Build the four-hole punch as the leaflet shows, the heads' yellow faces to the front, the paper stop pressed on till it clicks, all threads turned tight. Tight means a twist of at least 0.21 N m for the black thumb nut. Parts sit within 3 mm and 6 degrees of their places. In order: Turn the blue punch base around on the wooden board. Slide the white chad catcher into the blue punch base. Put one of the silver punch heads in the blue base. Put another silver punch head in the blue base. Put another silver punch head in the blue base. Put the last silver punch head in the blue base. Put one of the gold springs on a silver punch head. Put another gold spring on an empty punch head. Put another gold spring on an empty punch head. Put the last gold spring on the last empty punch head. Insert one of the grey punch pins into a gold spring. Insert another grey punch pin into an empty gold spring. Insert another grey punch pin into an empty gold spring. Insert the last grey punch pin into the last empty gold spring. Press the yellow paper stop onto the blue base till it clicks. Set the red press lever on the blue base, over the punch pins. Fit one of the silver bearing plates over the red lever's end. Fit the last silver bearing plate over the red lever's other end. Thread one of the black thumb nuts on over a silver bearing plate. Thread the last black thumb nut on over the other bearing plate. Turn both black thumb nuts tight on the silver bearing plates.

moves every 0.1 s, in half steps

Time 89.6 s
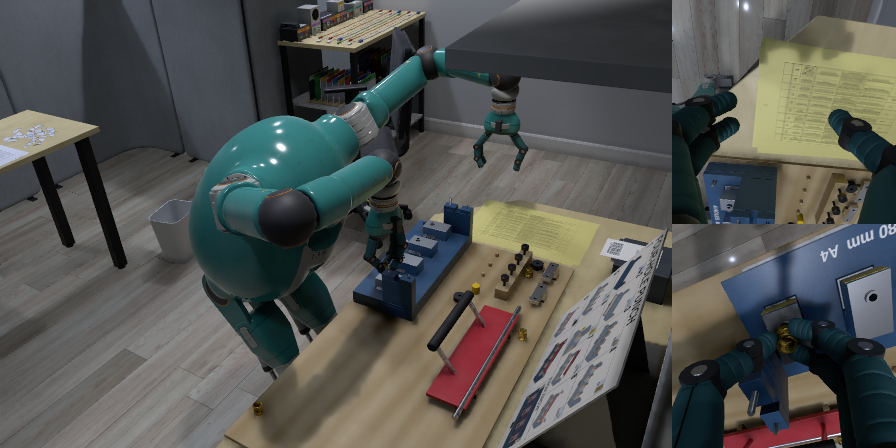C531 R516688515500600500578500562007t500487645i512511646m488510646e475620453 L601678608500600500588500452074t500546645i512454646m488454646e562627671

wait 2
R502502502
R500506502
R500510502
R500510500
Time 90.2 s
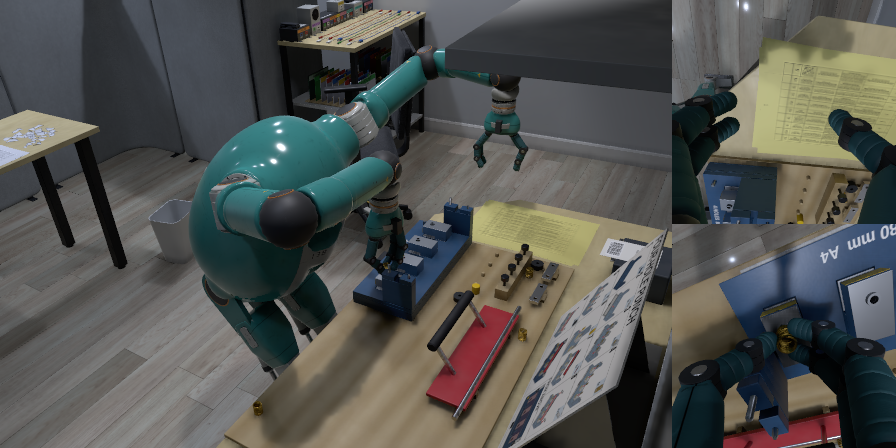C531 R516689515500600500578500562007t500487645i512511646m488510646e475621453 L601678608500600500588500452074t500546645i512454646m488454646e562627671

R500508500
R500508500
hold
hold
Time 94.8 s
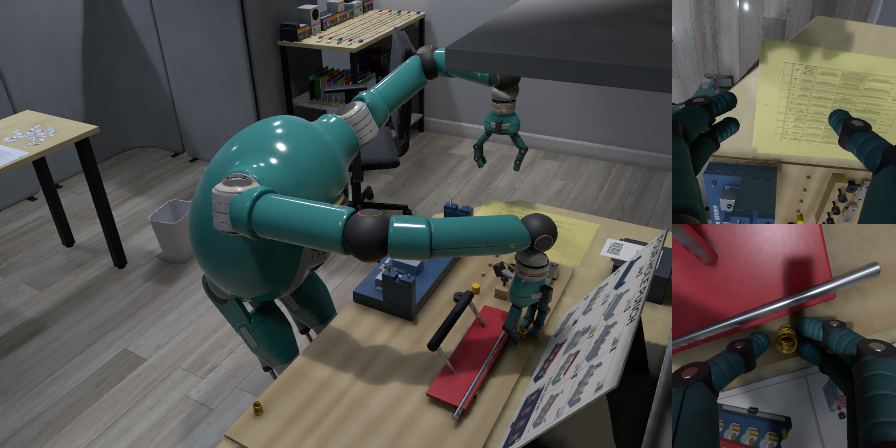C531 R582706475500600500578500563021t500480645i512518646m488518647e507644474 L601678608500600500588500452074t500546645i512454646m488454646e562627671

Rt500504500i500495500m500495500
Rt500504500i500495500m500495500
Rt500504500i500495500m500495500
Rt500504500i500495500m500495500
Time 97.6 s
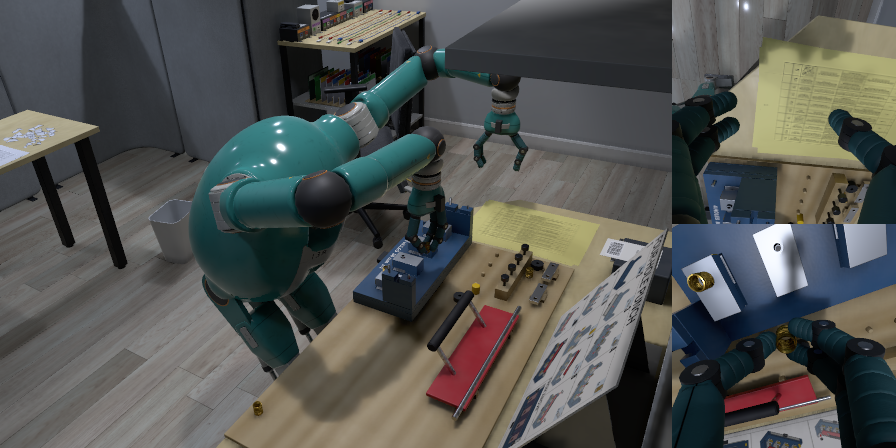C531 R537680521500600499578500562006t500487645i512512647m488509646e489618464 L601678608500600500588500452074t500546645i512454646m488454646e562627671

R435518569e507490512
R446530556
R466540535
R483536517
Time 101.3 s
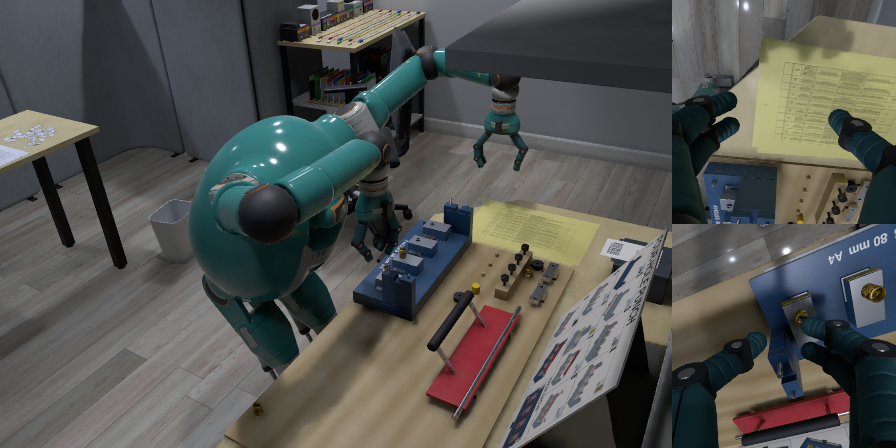C531 R510678510501600501578499563028t500477645i512522647m488522646e464617450 L601678608500600500588500452074t500546645i512454646m488454646e562627671

R434500415
R432500415
R432502415498500502500
R432502415
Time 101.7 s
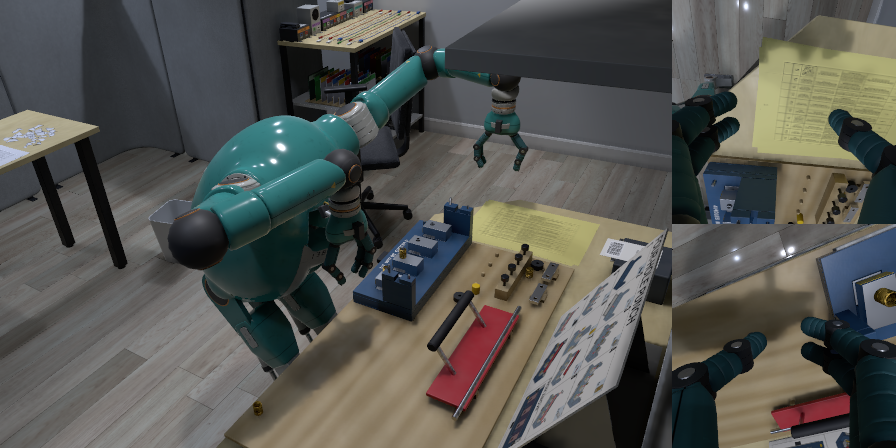C531 R495678492501600501578499563028t500477645i512522647m488522646e437622445 L601678607500600500588500452074t500546645i512454646m488454646e562627671

R431502413
R432500415
R432500415
R432502415
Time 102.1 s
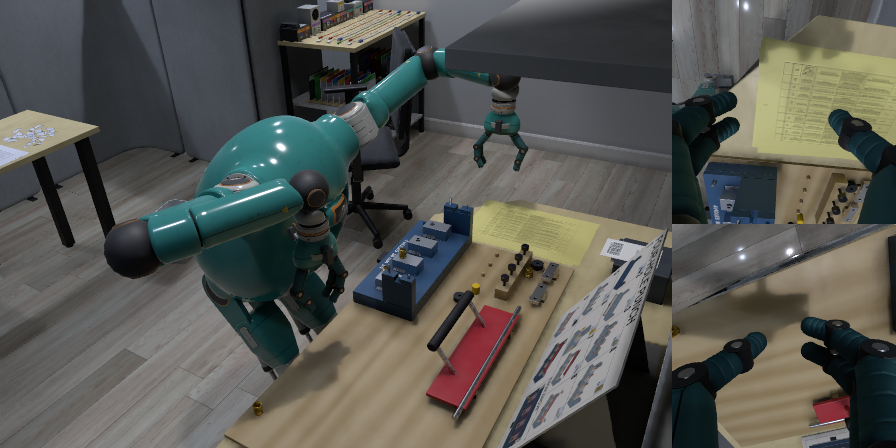C531 R481678474501600500578499563028t500477645i512522647m488522646e410627450 L601678607500600500588500452074t500546645i512454646m488454646e562627671

R432506415e409522543
R432510415e419524544
R432516417e435522543
R432524419
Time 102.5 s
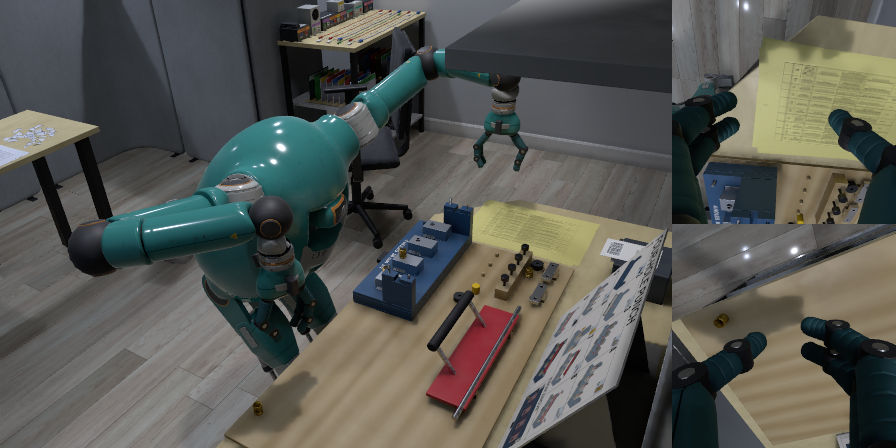C531 R466680456501600501578499563028t500477645i512522647m488522646e392631460 L601678608500600500588500452074t500546645i512454646m488454646e562627671

R436534422498500502500
R443552430
R454566441
R469566462e489506511
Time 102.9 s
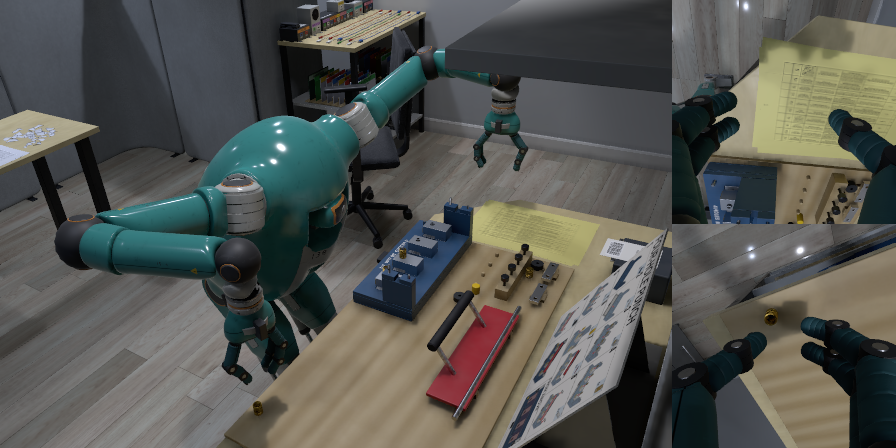C531 R454691441500600500578500562028t500477645i512522647m488522646e384632467 L601678608500600500588500452074t500546645i512454646m488454646e562627671

R485558481
R496534494
hold
hold
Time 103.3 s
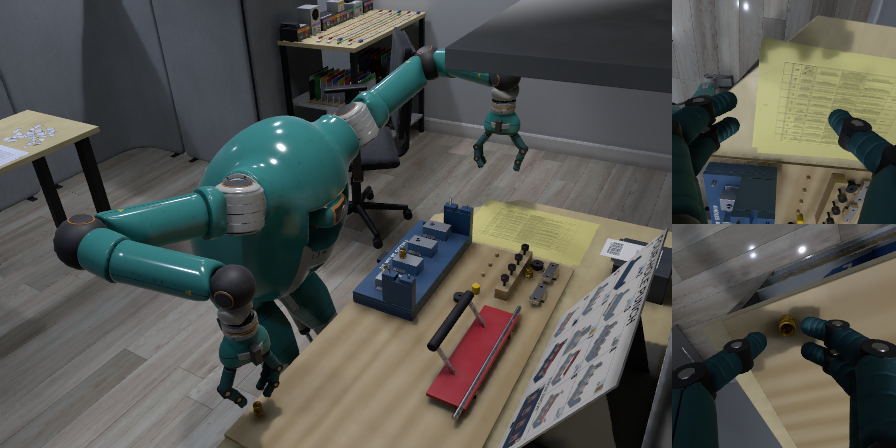C531 R452699438500600500578500563028t500477645i512522647m488522646e383633467 L601678607500600500588500452074t500546645i512454646m488454646e562627671

hold
R502518500
R502536500
R502540500
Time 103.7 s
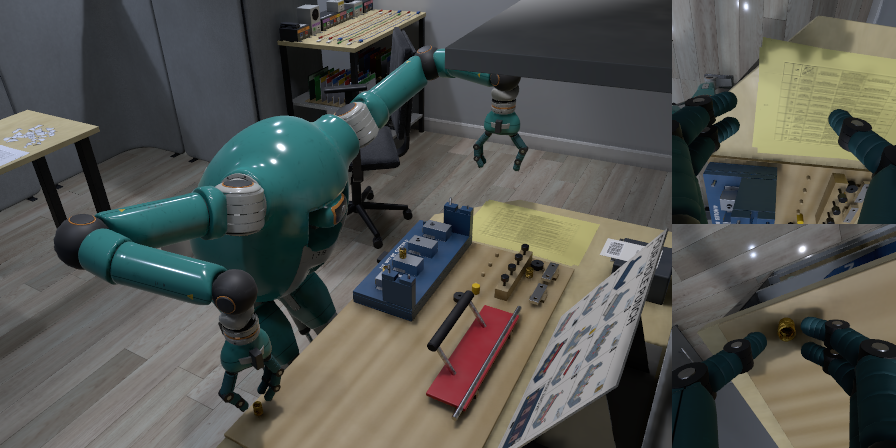C531 R452703438500600500578500562028t500477645i512522647m488522646e384633466 L601678608500600500588500452074t500546645i512454646m488454646e562627671

R502532500
R500518500
hold
hold
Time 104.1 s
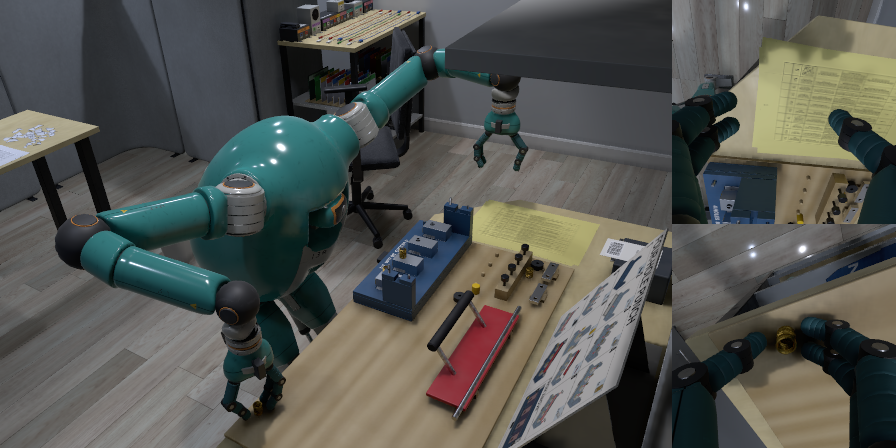C531 R452707438500600500578500562028t500477645i512522647m488522646e385632466 L601678607500600500588500452074t500546645i512454646m488454646e562627671

hold
Rt500504500i500494499m500496500
hold
Rt500504500i500494500m500496500
Rt500504500i500496500m500496500
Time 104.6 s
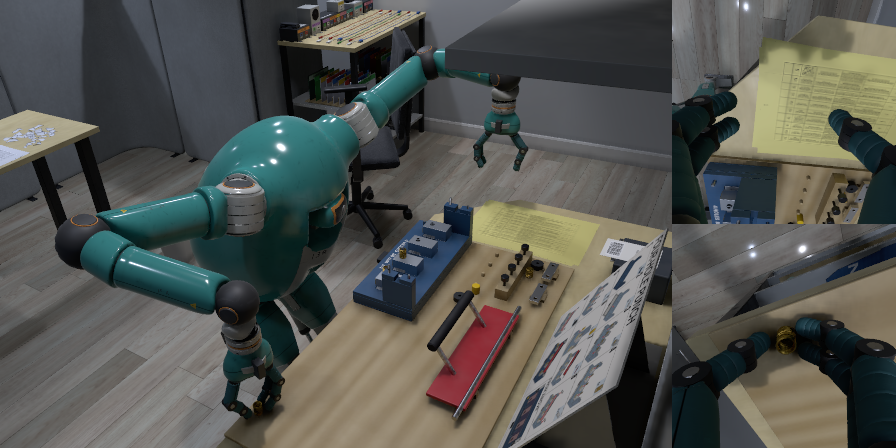C531 R452707438500600500578500562020t500480645i512517646m488518646e385632466 L601678607500600500588500452074t500546645i512454646m488454646e562627671

Rt500504500i500496500m500496500
Rt500504500i500495500m500496500
Rt500504500i500495500m500496500
Rt500504500i500495500m500496500
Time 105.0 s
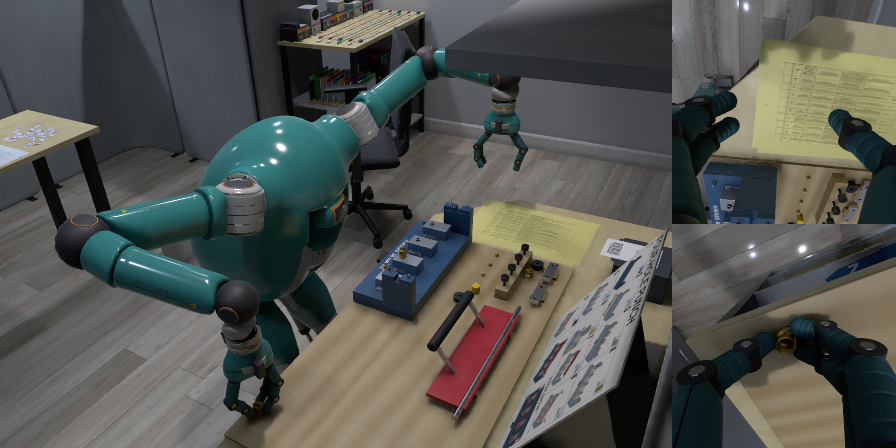C531 R452707438500600500578500562011t500485645i512512647m488514646e385632466 L601678608500600500588500452074t500546645i512454646m488454646e562627671

Rt500504500i500495500m500496500
Rt500499500i500499500m500501500
Rt500503499i500498499m500498499
Rt500506497i500496498m500496498
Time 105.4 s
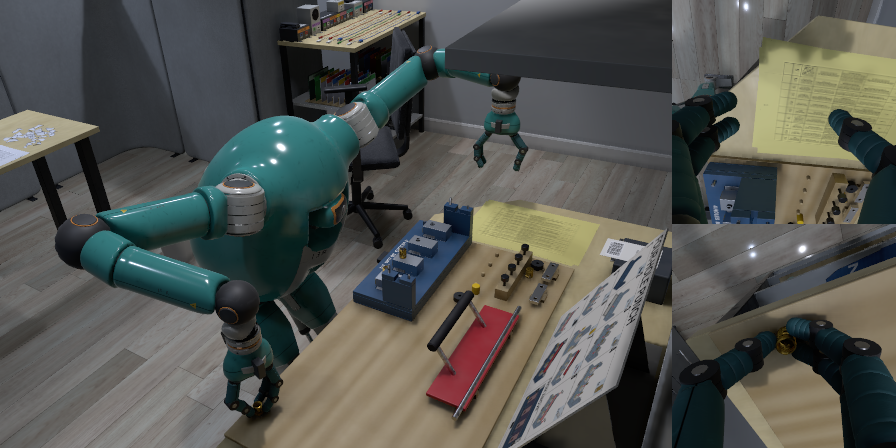C531 R452707438500600500578500562009t500485646i512510647m488513647e385632466 L601678608500600500588500452074t500546645i512454646m488454646e562627671

Rt500509496i500495497m500494497
Rm500494498
R500484500i500494498m500493498
R502456502
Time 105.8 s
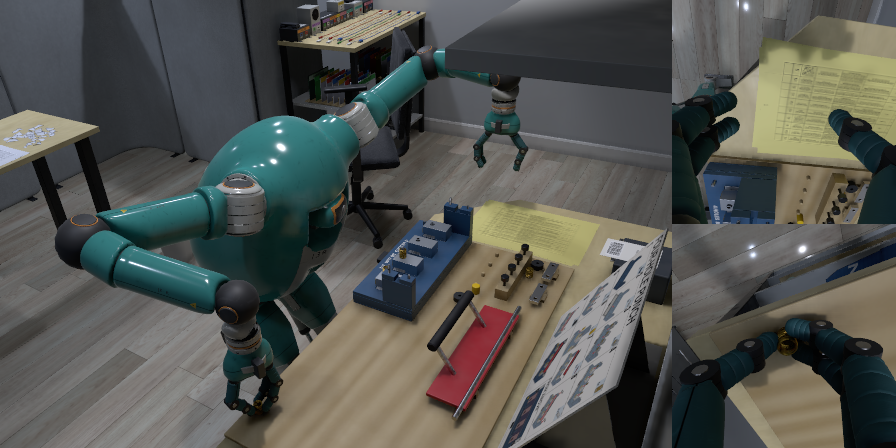C531 R452706438500600500578500562006t500488644i512509646m488513646e384632466 L601678607500600500588500452074t500546645i512454646m488454646e562627671

R509432511t500507498e498506502
R522418524i500495498e502508496
R535420542
R546432557
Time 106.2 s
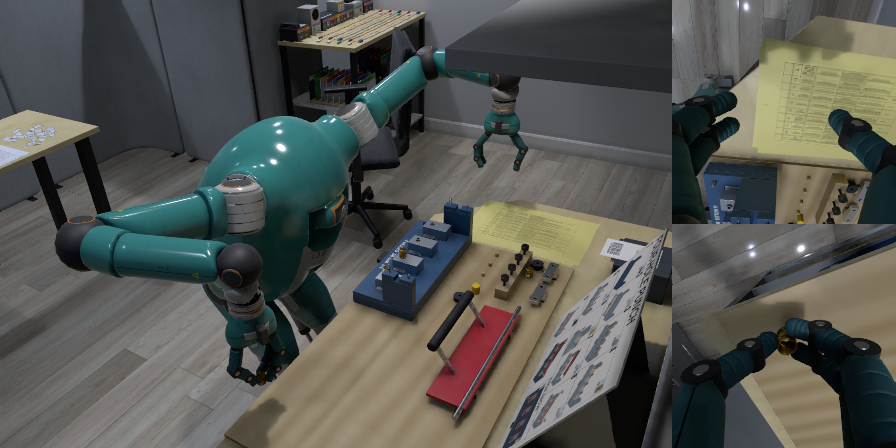C531 R456690443501600499578500563006t500487645i512509646m488512646e385633465 L601678608500600500588500452074t500546645i512454646m488454646e562627671

R555446570
R560460576
R562472580
R564480580
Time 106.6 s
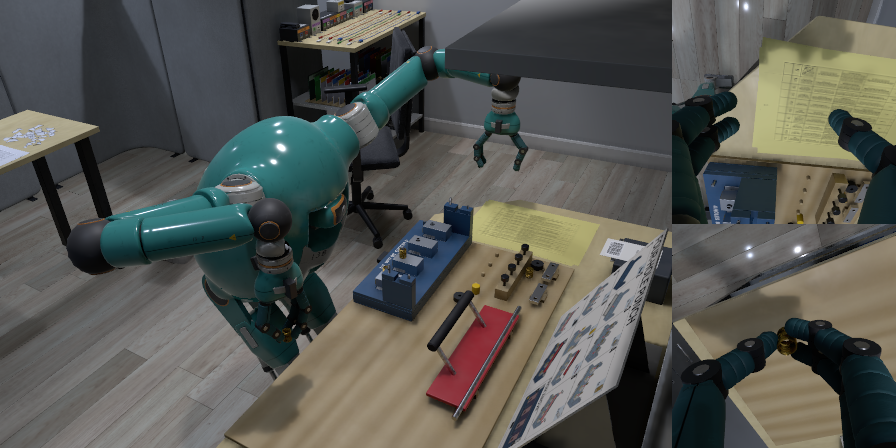C531 R468680459500600499578501563006t500487645i512509646m488512646e394630458 L601678608500600500588500452074t500546645i512454646m488454646e562627671

R566486581
R566490583
R564494584502500498500
R564498582e604476470
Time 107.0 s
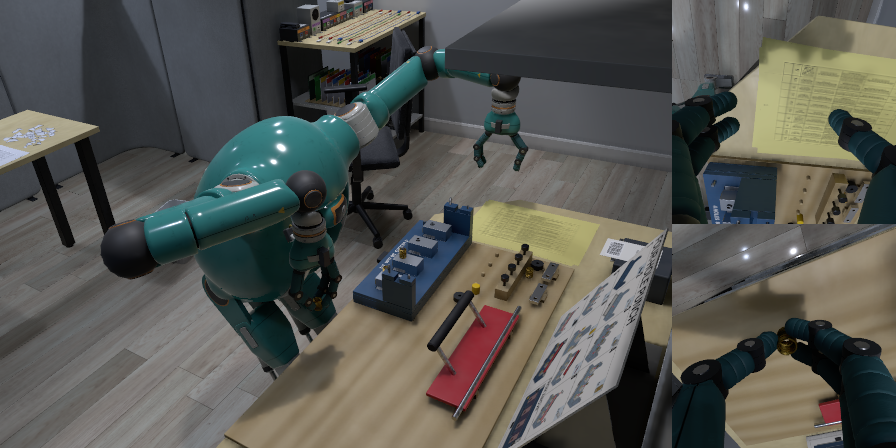C531 R482678477500600499578501563006t500487645i512509646m488512646e414627448 L601678607500600500588500452074t500546645i512454646m488454646e562627671

R566500583
R566500583
R564502584
R564500584e623476509
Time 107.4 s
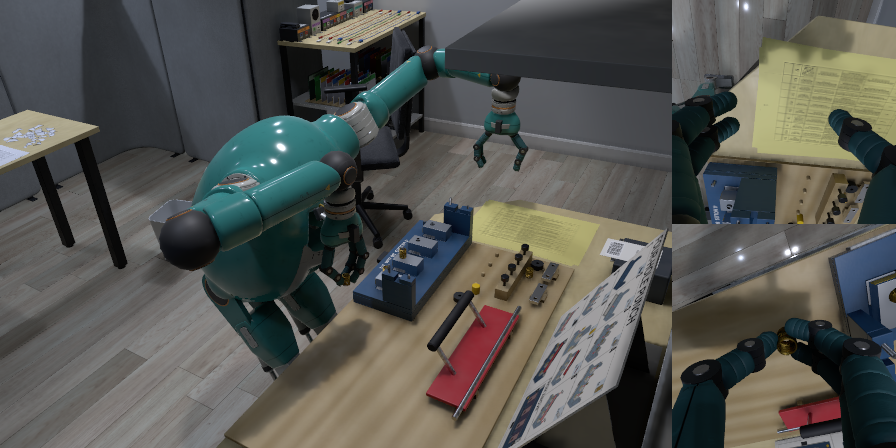C531 R496678494499600499578501563006t500487645i512509646m488512646e440621445 L601678607500600500588500452074t500546645i512454646m488454646e562627671

R564500584e620474521
R564500584e619478531
R564500582e613482540
R564500582e608486548
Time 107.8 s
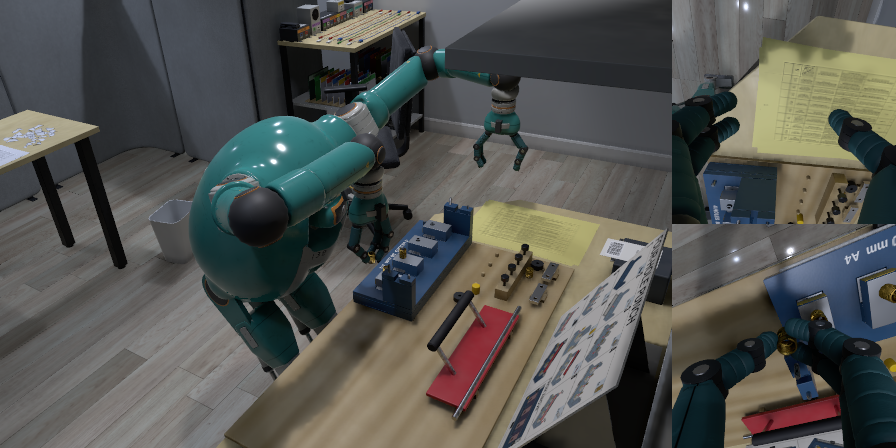C531 R510678512499600499578501562006t500487645i512509646m488512646e467616452 L601678607500600500588500452074t500546645i512454646m488454646e562627671

R564500584e600486555
R564500584e593490559
R564502584e587494566
R562506582e579498568
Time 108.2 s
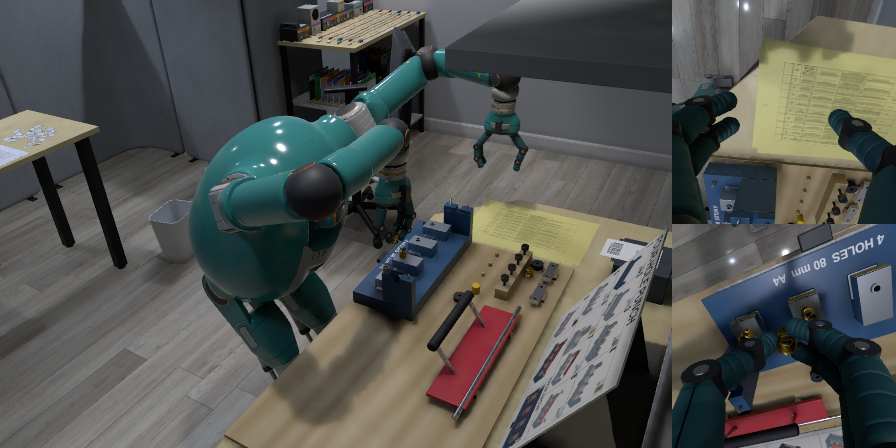C531 R523678530499600499578501562006t500487645i512509646m488512646e488614465 L601678608500600500588500452074t500546645i512454646m488454646e562627671

R560514580e571500571
R560526578
R549538563
R531550538
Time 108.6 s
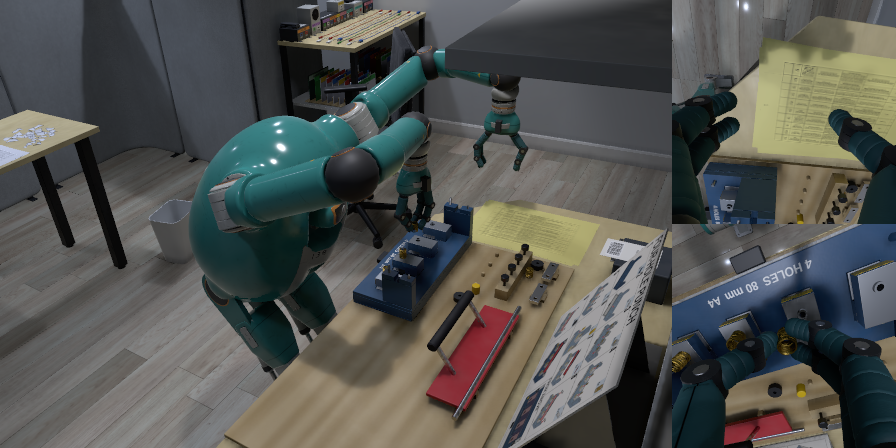C531 R536683546499600499578501562006t500487645i512509646m488512646e503616480 L601678608500600500588500452074t500546645i512454646m488454646e562627671

R513542517
R502522506
hold
hold
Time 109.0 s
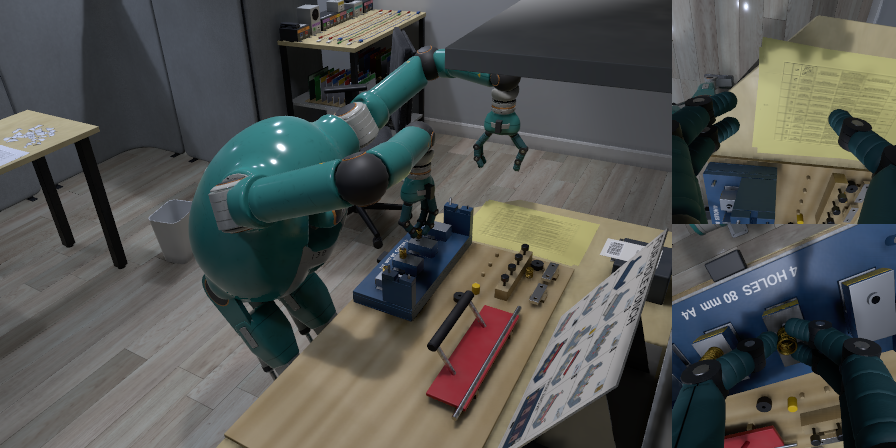C531 R537689548500600500578501562006t500487645i512509646m488512646e506619482 L601678607500600500588500452074t500546645i512454646m488454646e562627671

hold
R500502500
R500504502502500500500
R500508502
R500508500
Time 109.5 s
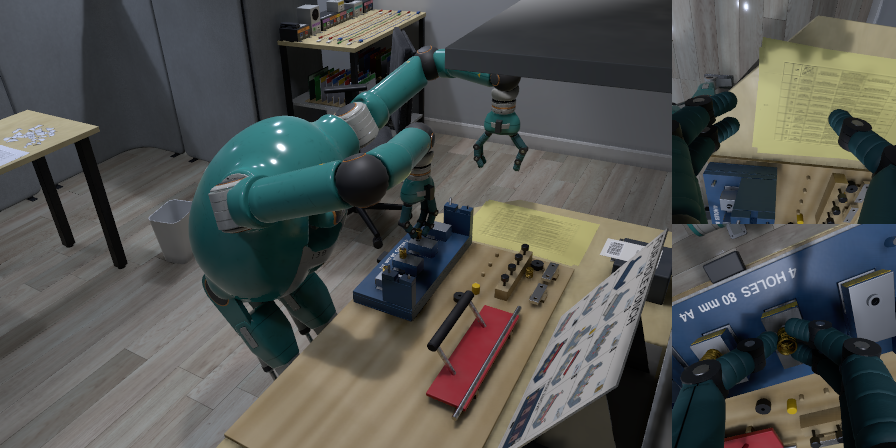C531 R537690549500600500578500562006t500487645i512509646m488512646e506620482 L601678608500600500588500452074t500546645i512454646m488454646e562627671

R500508500
R500508500
R500508500
hold
